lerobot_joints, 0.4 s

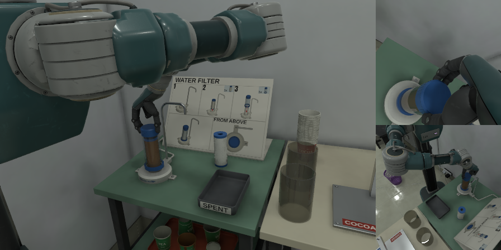R joints 91 16 -105 103 95 -47 -16, 407 140 172, 3 -13 -99, -15 98 -13, 50, tips 16 13 124, 24 78 125, 6 78 125, -10 42 57, -22 41 52. Torso joints 723. Camera -128 -504 499, 70 62 -37, 64 -76 -7
{"j1.pos": 90.7, "j2.pos": 16.3, "j3.pos": -105.0, "j4.pos": 102.7, "j5.pos": 94.9, "j6.pos": -46.7, "j7.pos": -16.0, "grip.pos": 53, "thumb_x.pos": 16.3, "thumb_y.pos": 12.7, "thumb_z.pos": 124.5, "index_x.pos": 24.0, "index_y.pos": 78.4, "index_z.pos": 125.2, "middle_x.pos": 6.1, "middle_y.pos": 77.9, "middle_z.pos": 125.0, "ring_x.pos": -10.3, "ring_y.pos": 41.6, "ring_z.pos": 56.9, "little_x.pos": -21.7, "little_y.pos": 41.5, "little_z.pos": 51.6, "t1.pos": 722.7}

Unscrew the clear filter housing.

{"j1.pos": 80.7, "j2.pos": 9.6, "j3.pos": -92.5, "j4.pos": 88.2, "j5.pos": 108.1, "j6.pos": -74.8, "j7.pos": -70.9, "grip.pos": 37, "thumb_x.pos": 17.8, "thumb_y.pos": 47.9, "thumb_z.pos": 115.5, "index_x.pos": 21.8, "index_y.pos": 59.1, "index_z.pos": 121.3, "middle_x.pos": 6.1, "middle_y.pos": 59.7, "middle_z.pos": 120.0, "ring_x.pos": -10.6, "ring_y.pos": 41.8, "ring_z.pos": 56.7, "little_x.pos": -21.0, "little_y.pos": 40.6, "little_z.pos": 52.3, "t1.pos": 723.4}
